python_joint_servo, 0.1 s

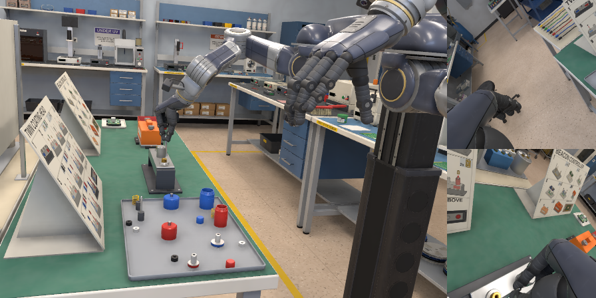R joints 57 98 -103 108 58 -86 111, 477 -318 1020, 0 0 -100, 57 -82 0, 0, tips 15 38 124, 16 54 126, 6 45 65, -10 42 58, -22 41 53. L joints 94 89 -45 112 94 -97 18, 362 381 1226, 0 0 -100, -100 0 0, 96, tips 15 12 123, 21 -106 124, 4 -106 125, -13 -107 122, -28 -104 102. Torso joints 639. Base. Camera 664 867 1314, -29 -92 -26, -96 28 8
right.servo_j([0.991, 1.718, -1.804, 1.886, 1.020, -1.508, 1.937])
right.gripper.move(0.000)
right.move_thumb(0.015, 0.038, 0.124)
right.move_index(0.016, 0.054, 0.126)
right.move_middle(0.006, 0.045, 0.065)
right.move_ring(-0.010, 0.042, 0.058)
right.move_little(-0.022, 0.041, 0.053)
left.servo_j([1.633, 1.551, -0.783, 1.949, 1.645, -1.697, 0.317])
left.gripper.move(0.096)
left.move_thumb(0.015, 0.012, 0.123)
left.move_index(0.021, -0.106, 0.124)
left.move_middle(0.004, -0.106, 0.125)
left.move_ring(-0.013, -0.107, 0.122)
left.move_little(-0.028, -0.104, 0.102)
torso.move(0.639)
base.move(0.000, 0.000, 0.000)

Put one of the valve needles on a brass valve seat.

right.servo_j([0.989, 1.715, -1.809, 1.879, 1.015, -1.503, 1.934])
right.move_thumb(0.016, 0.045, 0.122)
right.move_index(0.017, 0.046, 0.124)
right.move_ring(-0.011, 0.042, 0.058)
right.move_little(-0.021, 0.041, 0.053)
left.servo_j([1.634, 1.551, -0.782, 1.949, 1.646, -1.697, 0.317])
